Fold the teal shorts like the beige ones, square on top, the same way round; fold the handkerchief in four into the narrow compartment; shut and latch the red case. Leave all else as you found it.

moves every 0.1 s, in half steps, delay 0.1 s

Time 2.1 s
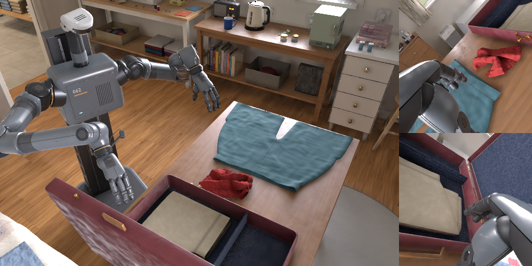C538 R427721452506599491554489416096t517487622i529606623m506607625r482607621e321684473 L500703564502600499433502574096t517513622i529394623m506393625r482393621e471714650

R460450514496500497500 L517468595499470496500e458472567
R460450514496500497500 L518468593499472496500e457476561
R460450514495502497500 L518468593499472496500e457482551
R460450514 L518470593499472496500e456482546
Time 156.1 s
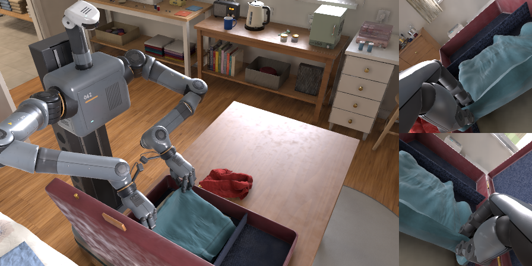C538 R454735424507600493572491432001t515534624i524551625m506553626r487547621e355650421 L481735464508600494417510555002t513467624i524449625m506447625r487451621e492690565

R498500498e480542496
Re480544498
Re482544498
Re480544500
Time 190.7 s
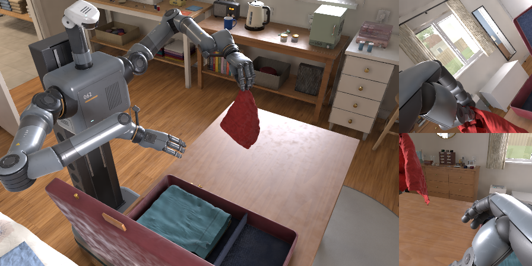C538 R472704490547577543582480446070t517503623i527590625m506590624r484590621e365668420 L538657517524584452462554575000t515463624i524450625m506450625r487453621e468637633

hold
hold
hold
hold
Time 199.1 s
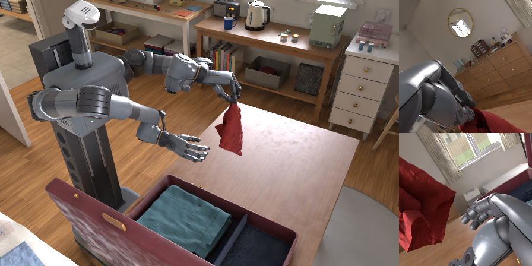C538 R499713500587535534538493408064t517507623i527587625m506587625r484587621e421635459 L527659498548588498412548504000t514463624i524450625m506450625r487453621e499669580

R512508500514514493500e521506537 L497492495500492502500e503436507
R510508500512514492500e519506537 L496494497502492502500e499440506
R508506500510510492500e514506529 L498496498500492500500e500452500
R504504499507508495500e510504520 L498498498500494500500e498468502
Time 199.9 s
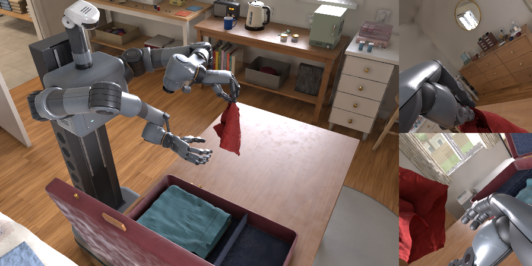C538 R502715500593525527528500404064t517507623i527587625m506587625r484587621e425636467 L526658498547588502412547497000t514463624i524450625m506450625r487453621e499654581

R500498500500500498500
hold
R500500500
hold
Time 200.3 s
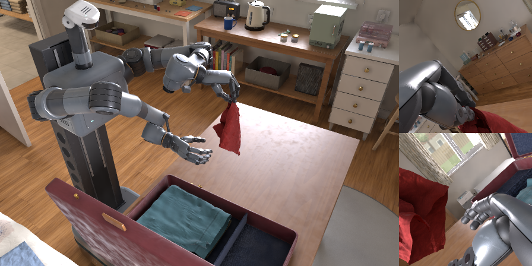C538 R502715500593524527528500404064t517507623i527587625m506587625r484587621e425636467 L526658498547588502412547497000t514463624i524450625m506450625r487453621e499654581

hold
hold
hold
hold
R506500501t500503500i500498500m500497500r500497500e502494511
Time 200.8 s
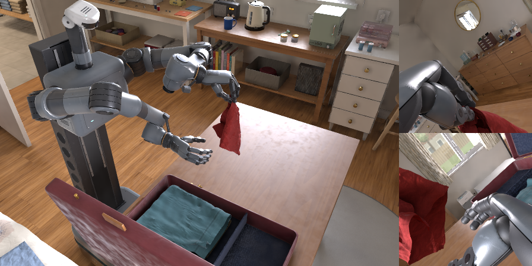C538 R502715500593524527528500404064t517507623i527587625m506587625r484587621e425636467 L526658498547588502412547497000t514463624i524450625m506450625r487453621e499654581

R514498503t500509500i499492500m500492500r501492500e505492524
R521498506500502500500t500511500i499489500m500488500r501489500e507490528
R525496507t500504500i500498500m500499500r500495500e506496522
R527494508t501515498i500493499m500497499r500495500
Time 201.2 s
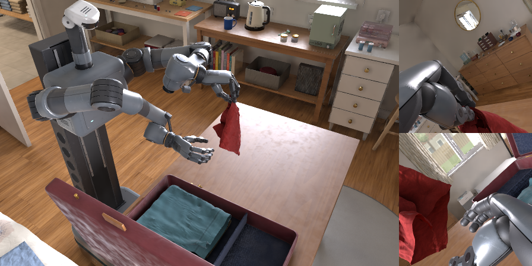C538 R505714500593524527527500404049t517514624i527580625m506580625r484580621e426635471 L526658498547588502412547497000t514463624i524450625m506450625r487453621e499654581

R525492507t500502500i500497500m500497500
R522492504500502500500t500505500i500495500m500496500
R520490504t501514497i499489498m500492499
R517488506t500497500i500501500m500499500
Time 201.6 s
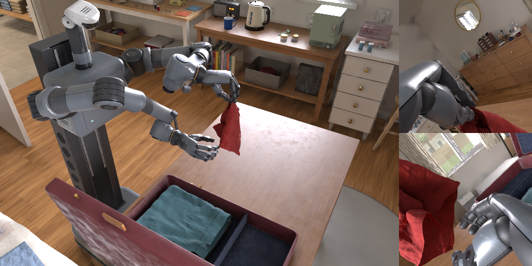C538 R511713501594524525526500403036t517522623i526574625m506576624r485575621e427636473 L526658498547588502412547497000t514463624i524450625m506450625r487453621e499654581

R515486505500502500500i500503501
R514482503
R514480503i500502500
R512476502
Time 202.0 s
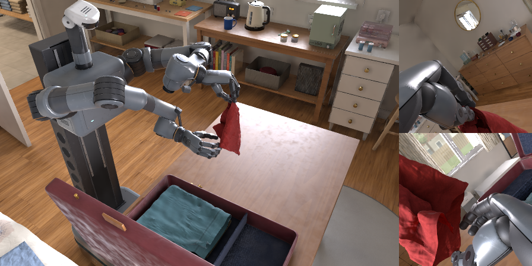C538 R514710502594524525525500403038t517520623i526574625m506575624r485575621e427635473 L526658498547588502412547497000t514463624i524450625m506450625r487453621e499654581

R510472502500502500500
R506476501
R504482501
hold
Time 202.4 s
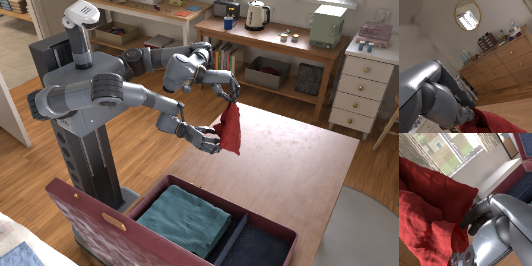C538 R516704503594524524524500403040t517518623i526575625m506575624r485575621e426632473 L526658498547588502412547497000t514463624i524450625m506450625r487453621e499654581

hold
hold
hold
hold
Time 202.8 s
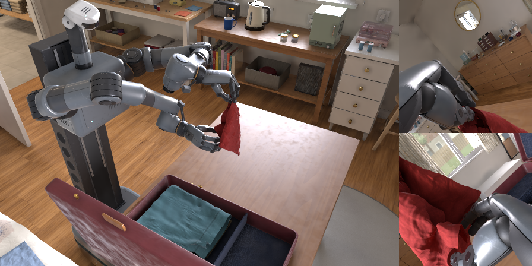C538 R517704503594524524524500403040t517518623i526575625m506575624r485575621e426632473 L526658498547588502412547497000t514463624i524450625m506450625r487453621e499654581

hold
hold
hold
hold
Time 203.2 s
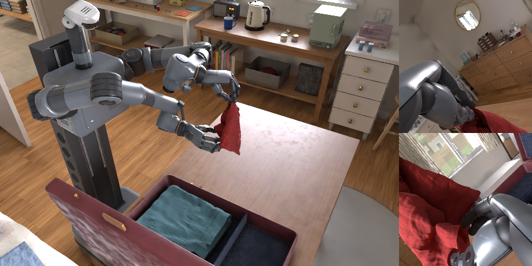C538 R517704503594524524524500403040t517518623i526575625m506575624r485575621e426632473 L526658498547588502412547497000t514463624i524450625m506450625r487453621e499654581

hold
R504496501t500502500i500498500m500498500r500498500
R510494500t500505500i500495500m500495500r500495500
R512496500r500495500
R510496500t500504500i500495500m500495500r500495500
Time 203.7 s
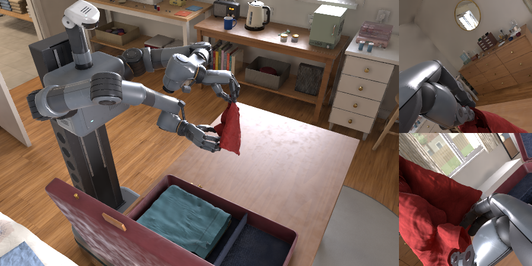C538 R518703503594524524524500403034t517521623i526572625m506572624r485572621e426632473 L526658498547588502412547497000t514463624i524450625m506450625r487453621e499654581

R506496499t500503500i500495500m500495500r500495500
Rt500503500i500495500m500495500r500495500
Rt500503500i500495500m500495500r500495500
Rt500503500i500495500m500495500r500495500
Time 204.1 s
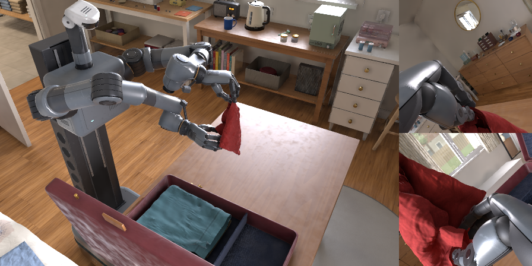C538 R519702503594524524524500403024t517525623i525566625m506566624r486566621e426632473 L526658498547588502412547497000t514463624i524450625m506450625r487453621e499654581

Rt500503500i500495500m500495500r500495500
Rt500504500i499495500m500495500r500495500
Rt500504500i499495500m500495500r500495500
Rt500504500i499494500m500495500r500495500
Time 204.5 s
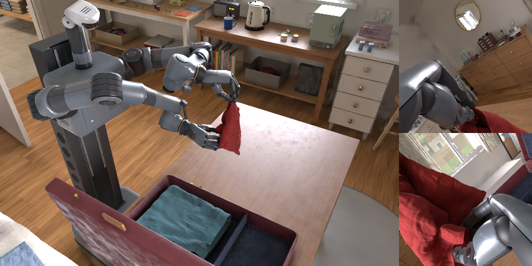C538 R519702503594524524524500403014t517529623i525560625m506559625r486559621e426632473 L526658498547588502412547497000t514463624i524450625m506450625r487453621e499654581

Rt500504500i499494500m500495500r500495500
Rt500504500i499494500m500495500r500494500
Rt500504500i499494499m500495500r501494500
Rt500504500i499494499m500495500r501494500
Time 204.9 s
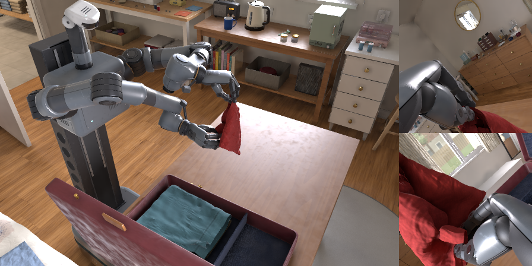C538 R519702503594524524524500403003t517534623i524553625m506553625r487553621e426632473 L526658498547588502412547497000t514463624i524450625m506450625r487453621e499654581

Rt500504500m500495500
Rt500505500
Rt500506500
Rt500507500
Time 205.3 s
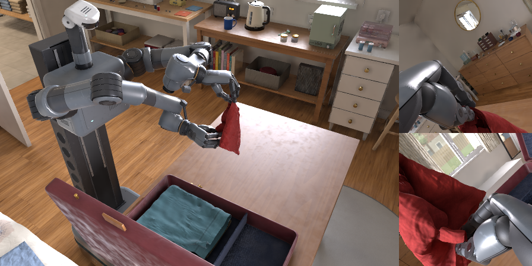C538 R519702503594524524524500403000t517536624i524550625m506548625r487548621e426632473 L526658498547588502412547497000t514463624i524450625m506450625r487453621e499654581

Rt500504499m500498499
Rt502516494i499490496m500495497
Rt504528487i499482492m500491495
Rt505536482i498478489m500489494
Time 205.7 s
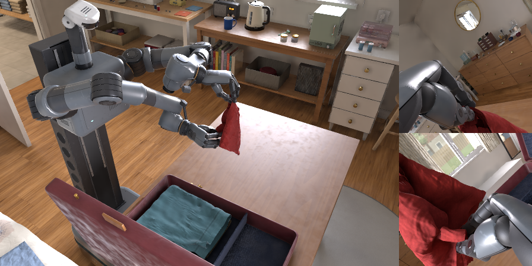C538 R519702503594524524524500403000t516539624i524550625m506548625r487548621e426632473 L526658498547588502412547497000t514463624i524450625m506450625r487453621e499654581

hold
R500500500
hold
hold
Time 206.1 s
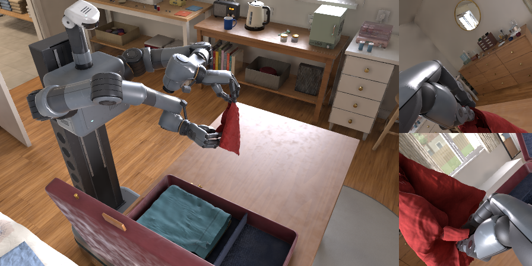C538 R519702503594524524524500403000t516541623i524550625m506547625r487548621e426632473 L526658498547588502412547497000t514463624i524450625m506450625r487453621e499654581

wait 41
Rt506531484
hold
hold
hold
R499498496500500502500 L506500509500504502500
